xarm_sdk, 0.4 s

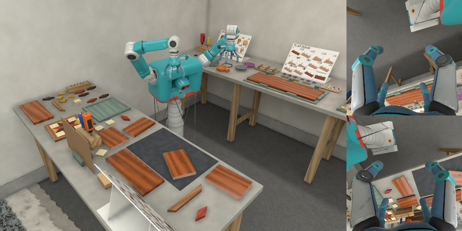R 380 -238 345, -1 0 -100, 59 -81 -1, 112, tips 0 -63 123, 63 0 123, 0 62 123, -62 0 123. L 374 243 350, 1 0 -100, -87 -50 -1, 112, tips 0 63 123, 62 0 123, 0 -63 123, -62 0 123. Base. Camera 1658 -1043 967, -72 45 -52, 53 85 -2
right.set_servo_cartesian([379.8, -237.9, 344.7, -179.6, 0.5, 36.0])
right.set_gripper_position(754)
right.move_thumb(0.0, -62.8, 123.4)
right.move_index(62.5, 0.0, 123.4)
right.move_middle(0.0, 62.5, 123.4)
right.move_ring(-62.5, 0.0, 123.4)
left.set_servo_cartesian([374.4, 243.3, 350.3, -179.6, -0.5, -60.2])
left.set_gripper_position(757)
left.move_thumb(0.0, 62.9, 123.4)
left.move_index(62.3, 0.0, 123.1)
left.move_middle(0.0, -62.8, 123.4)
left.move_ring(-62.3, 0.0, 123.1)
base.move(0.0, 0.0, 0.0)

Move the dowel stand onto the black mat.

right.set_servo_cartesian([380.6, -237.9, 344.5, -179.6, 0.6, 36.0])
right.move_thumb(0.0, -62.9, 123.5)
right.move_index(62.4, 0.0, 123.5)
right.move_middle(0.0, 62.4, 123.5)
right.move_ring(-62.4, 0.0, 123.5)
left.set_servo_cartesian([375.2, 243.3, 350.1, -179.6, -0.5, -60.2])
left.set_gripper_position(760)
left.move_thumb(0.0, 63.0, 123.4)
left.move_index(63.2, 0.0, 123.5)
left.move_middle(0.0, -63.1, 123.5)
left.move_ring(-63.2, 0.0, 123.5)
base.move(-80.1, 0.1, -0.1)
